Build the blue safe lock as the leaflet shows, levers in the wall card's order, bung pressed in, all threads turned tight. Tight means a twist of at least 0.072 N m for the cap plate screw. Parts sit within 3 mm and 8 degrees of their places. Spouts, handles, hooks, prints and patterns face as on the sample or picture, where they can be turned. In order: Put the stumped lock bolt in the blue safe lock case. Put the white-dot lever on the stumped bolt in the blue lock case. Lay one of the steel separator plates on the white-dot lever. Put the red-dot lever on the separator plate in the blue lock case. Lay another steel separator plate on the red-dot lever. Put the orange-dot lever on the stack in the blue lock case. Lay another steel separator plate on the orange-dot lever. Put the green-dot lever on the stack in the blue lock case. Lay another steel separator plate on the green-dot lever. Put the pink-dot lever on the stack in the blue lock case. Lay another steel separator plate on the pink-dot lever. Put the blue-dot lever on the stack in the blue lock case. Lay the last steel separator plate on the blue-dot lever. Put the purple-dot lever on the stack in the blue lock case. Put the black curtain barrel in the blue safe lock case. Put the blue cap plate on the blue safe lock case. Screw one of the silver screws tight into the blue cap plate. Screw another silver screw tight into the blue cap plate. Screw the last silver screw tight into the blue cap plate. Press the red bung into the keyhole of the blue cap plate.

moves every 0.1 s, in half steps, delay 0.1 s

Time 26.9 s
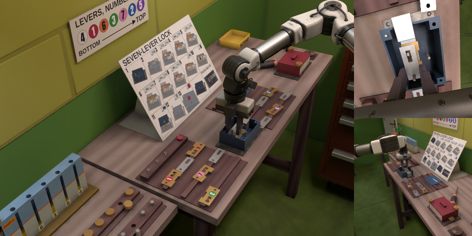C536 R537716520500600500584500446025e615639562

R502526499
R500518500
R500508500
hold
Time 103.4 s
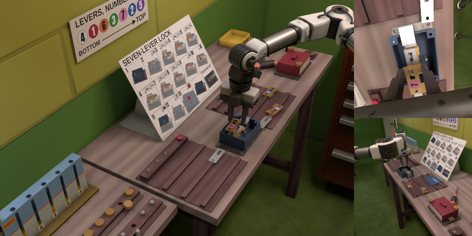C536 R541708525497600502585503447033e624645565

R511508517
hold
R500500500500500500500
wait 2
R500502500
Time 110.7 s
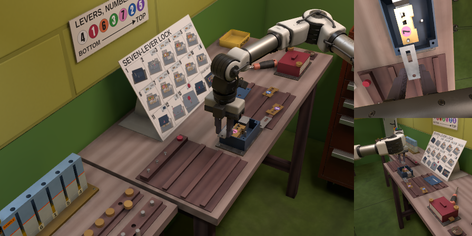C536 R530707511500600500584500446025e607644560

R542516558
R528514537
R512508518
hold
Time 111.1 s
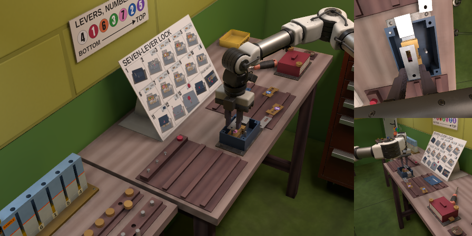C536 R537710520500600500584500446025e617645563

R501500502
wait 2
R500502500
R500506500
R500510500
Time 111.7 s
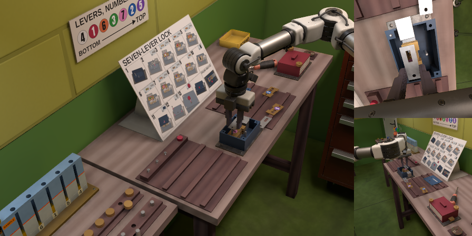C536 R537710520500600500584500446025e617645563

R499514498
R499516498
R500516500
R500516500
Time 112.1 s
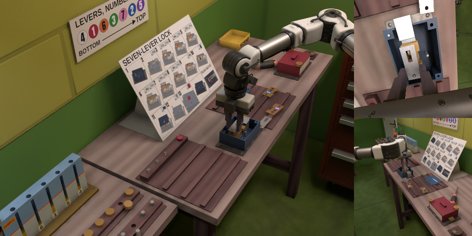C536 R537713520500600500584500446025e616647563

R500516500
R500512500
R500506500
R500502500
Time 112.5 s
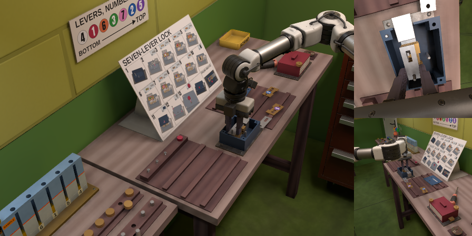C536 R537716520500600500584500446025e616648563

hold
hold
R500500500500500500510
R500500500500500500505
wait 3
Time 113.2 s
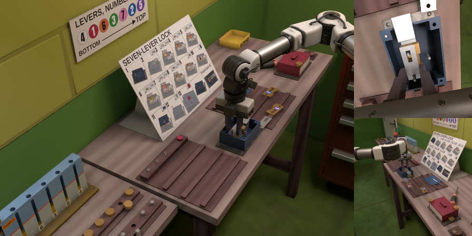C536 R537716520500600500584500446029e616648563

hold
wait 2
R500480500
R502460503
R517448525
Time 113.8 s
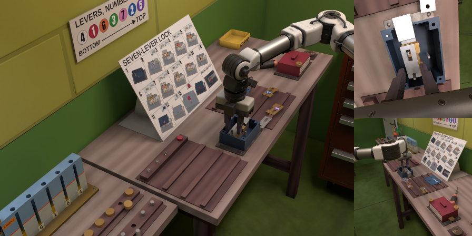C536 R537712520500600500584500446030e617646563

R532448551500502500500
R546464575500504500500
R554484587500504500500
R556496590500506500500
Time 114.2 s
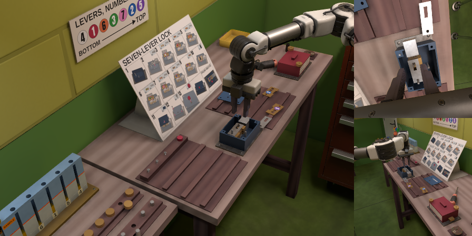C536 R544704532500600500583500444030e626642565

R558500589500506500500
R559500590500506500500
R558500591500506500500
R558500591500506500500e564510495
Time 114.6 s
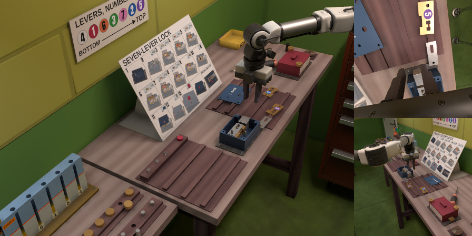C536 R558704553500600500580500441030e648643566

R556502590e563510493
R556504590502504499500e558510492
R557512587502506499500
R554528582500506500500
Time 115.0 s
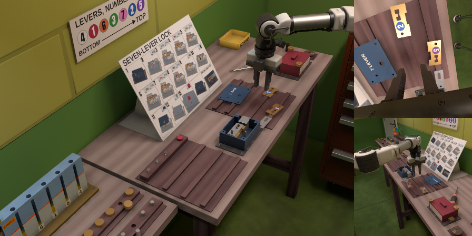C536 R569705572500600500578500438030e660645565

R547540572500504500500
R533540552
R520532533500502500500
R508518516
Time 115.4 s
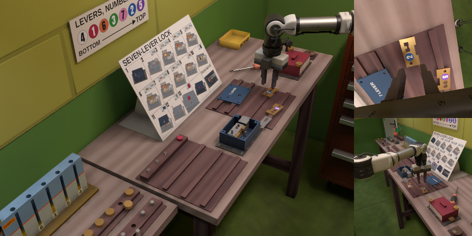C536 R577713584500600500577500436030e665650564

hold
hold
hold
hold
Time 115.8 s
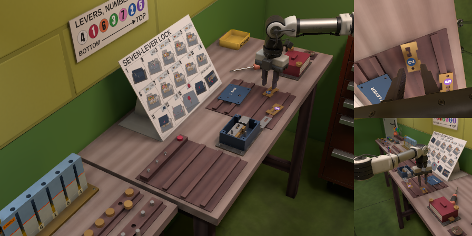C536 R577714585500600500577500436030e666650564

R502510499502500499514
R502520499
R501528497500500500500
R500532500
R500528500
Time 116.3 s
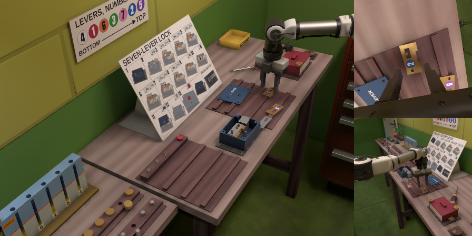C536 R577718584500600500577500436044e666652564

R500518500
R500512500
R500510500
hold
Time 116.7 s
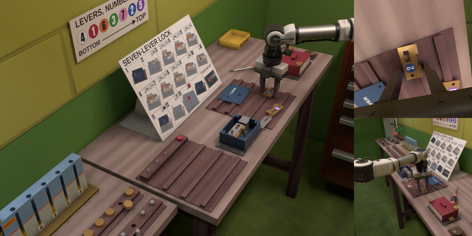C536 R577722584500600500577500436044e665654564

hold
hold
R500498500500500500460
R500498500500500500460
R500498500500500500460
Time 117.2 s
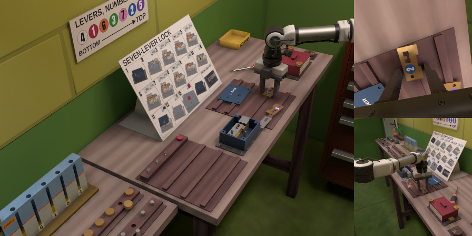C536 R577722584500600500577500436044e665654564

R500498500500500500461
hold
hold
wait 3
R500480500
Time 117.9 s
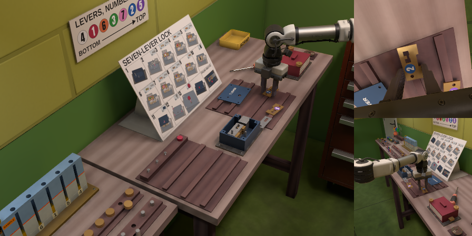C536 R577722584500600500577500436033e665654564

R499458498
R493432486
R480422467500498500500
R465436442500496500500
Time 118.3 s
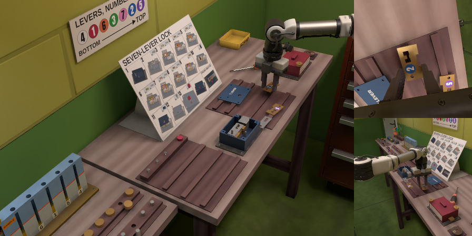C536 R577714583500600500577500436033e665650564

R451464422500494500500
R444486410500494500500
R441496407499494498500
R441498407499494498500
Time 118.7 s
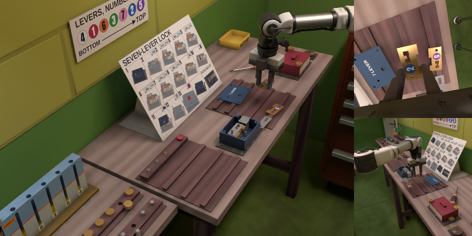C536 R566705566500600501579500439033e655644565

R441500407500494500500
R441500407e431502506
R443500406498496501500
R441500407498494501500
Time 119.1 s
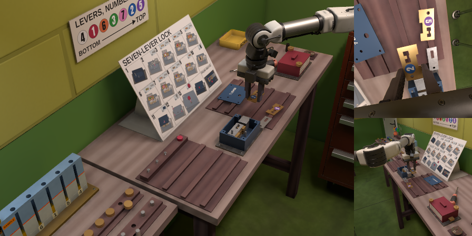C536 R554705546500600501581500442033e640643566

R442502409500494500500
R445512412500494500500
R449520418
R460522438500498500500
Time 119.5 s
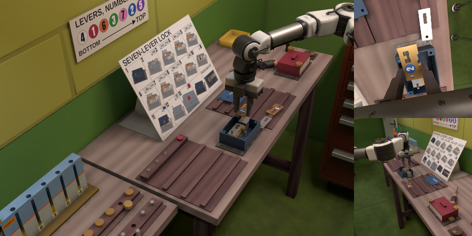C536 R544706529500600500583500445033e627643565

R475520459500498500500
R488512479
hold
hold
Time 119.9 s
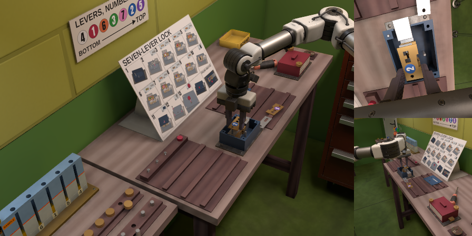C536 R538710519500600500584500446033e617645563

hold
R499502503
R499506503
R501510502
R500514500
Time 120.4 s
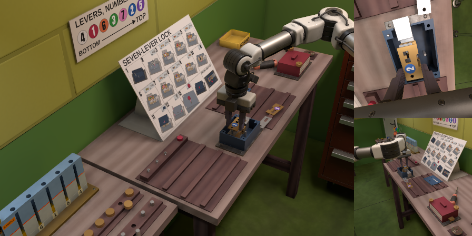C536 R538711519500600500584500446033e617645563

R500520500
R500524500
R500518500
R500510500
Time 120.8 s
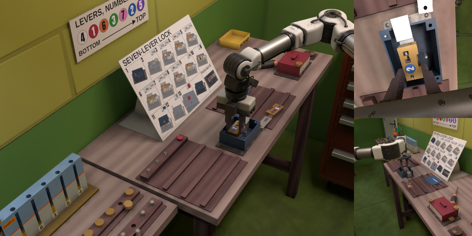C536 R538714519500600500584500446033e617647563

hold
hold
R500502500500500500510
R500502500500500500505
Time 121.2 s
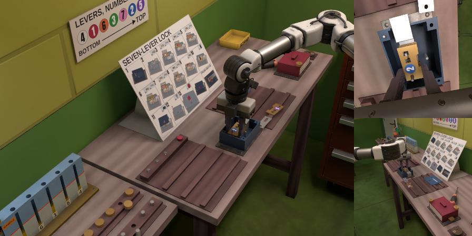C536 R538716519500600500584500446033e617647563

hold
hold
hold
hold
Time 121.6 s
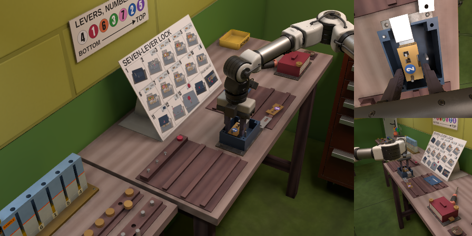C536 R538716519500600500584500446038e617648563

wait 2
R500480500
R504462502
R527452518500502500500
R554458536500504500500
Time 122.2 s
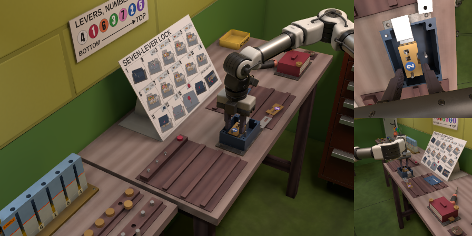C536 R538712519500600500584500446038e617646563

R573476550500506500500e593494516
R582498556500508500500
R579520555499508498500
R570532549499506498500
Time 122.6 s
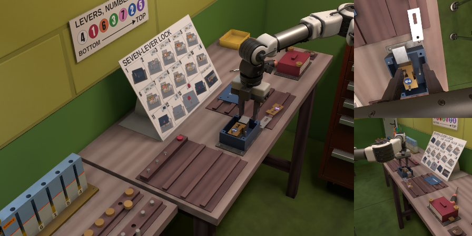C536 R554707530499600500581501442038e640644566

R553534534500504500500
R534528521
R514514510
R505506504
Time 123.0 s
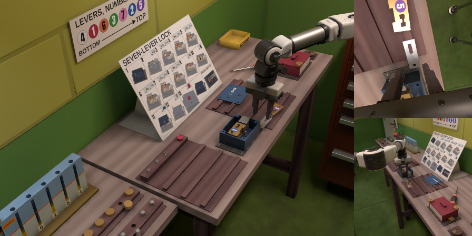C536 R563713537499600500580500440038e649647566

hold
R500500500
R500500500
R499514498
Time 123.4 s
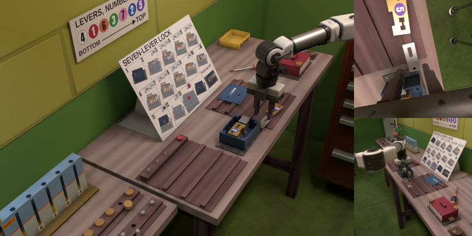C536 R564714537500600500580500440038e649647566

R499528498
R499536498
R499534498
R499526498
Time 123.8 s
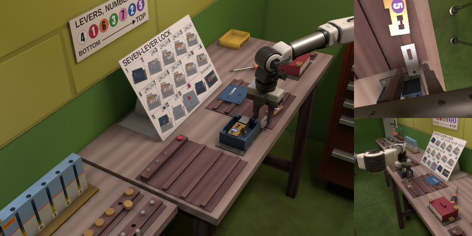C536 R563720537500600500580500440038e648650567

R500516500
hold
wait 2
R500500500500502500462
hold
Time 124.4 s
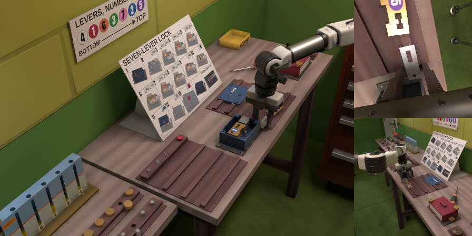C536 R563722537500600500580500440038e648651567

R500500500500500500500
hold
hold
hold
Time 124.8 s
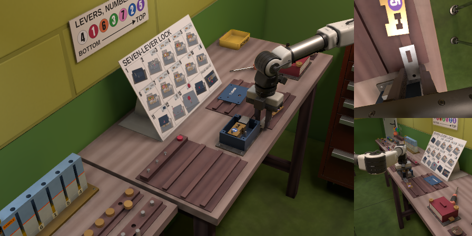C536 R563722537500600500580500440025e648651567

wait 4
R500478500
R497454499
R483432490500498500500
R465426478499496498500
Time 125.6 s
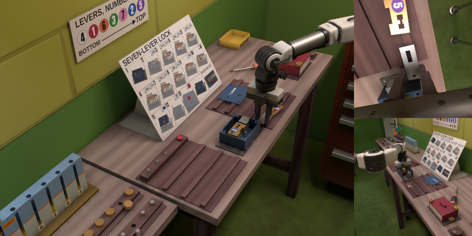C536 R562714536499600500580501440025e647647567

R440446461499494498500
R419476449500492500500
R411500444500492500500
R415512447500494500500
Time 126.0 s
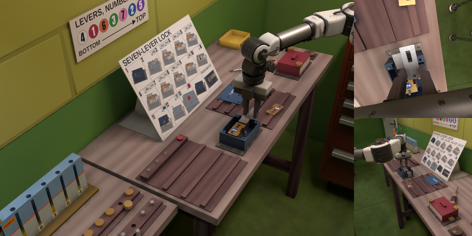C536 R547707526500600500583500444025e629643565

R435516457
R456514472501498502500
R479508487
hold
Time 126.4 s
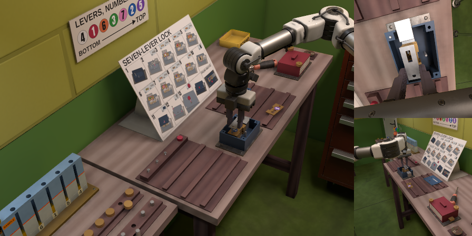C536 R537710520500600500584500446025e616644563

hold
hold
R500502500
R500506500
R500510500
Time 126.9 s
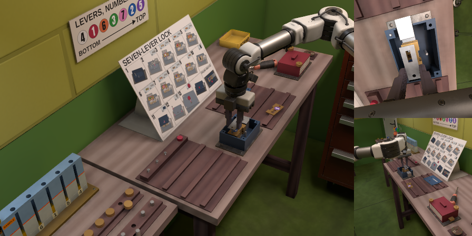C536 R537710520500600500584500446025e617644563

R500514500
R500518500e498516501
R502518499
R500514500
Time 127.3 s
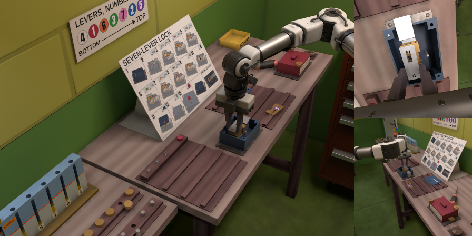C536 R537713520500600500584500446025e616647563

R500508500
hold
hold
hold
